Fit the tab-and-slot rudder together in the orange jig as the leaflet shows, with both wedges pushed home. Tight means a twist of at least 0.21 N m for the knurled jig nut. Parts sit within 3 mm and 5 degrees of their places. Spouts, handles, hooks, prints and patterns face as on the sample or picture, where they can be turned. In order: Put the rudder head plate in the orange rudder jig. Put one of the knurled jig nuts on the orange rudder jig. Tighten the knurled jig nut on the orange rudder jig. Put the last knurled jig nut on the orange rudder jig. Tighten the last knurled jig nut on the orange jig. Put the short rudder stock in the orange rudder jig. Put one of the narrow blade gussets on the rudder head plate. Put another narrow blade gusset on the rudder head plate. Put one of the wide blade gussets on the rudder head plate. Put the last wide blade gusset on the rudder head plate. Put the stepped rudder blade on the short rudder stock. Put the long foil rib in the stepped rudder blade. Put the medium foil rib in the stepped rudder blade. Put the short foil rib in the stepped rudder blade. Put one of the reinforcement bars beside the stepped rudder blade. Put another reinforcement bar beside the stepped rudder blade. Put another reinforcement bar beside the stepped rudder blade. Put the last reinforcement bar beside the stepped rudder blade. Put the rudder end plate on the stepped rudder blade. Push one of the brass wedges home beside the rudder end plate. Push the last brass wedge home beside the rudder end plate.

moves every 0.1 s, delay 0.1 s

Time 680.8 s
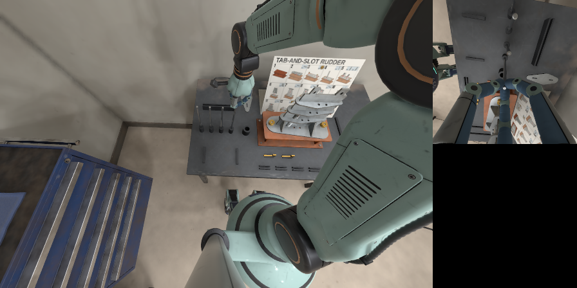C569 R521621341500600500541500591002t500491646i507504646m492505646e545511272

R509458503500502500500
R514456505500503500500
R519456508500505500500
R525457510499507500500
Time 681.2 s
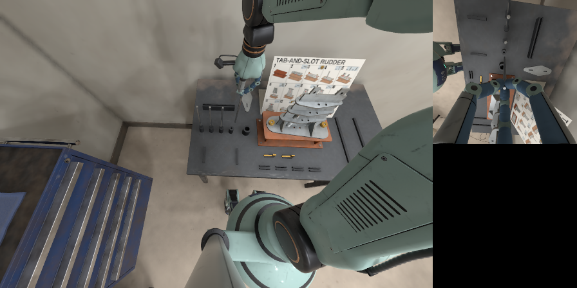C569 R526603342500600501544500590002t500491646i507504646m492505646e548508265

R531459512499509500500
R536461514500510500500
R539462514500510499500
R541463512500511499500
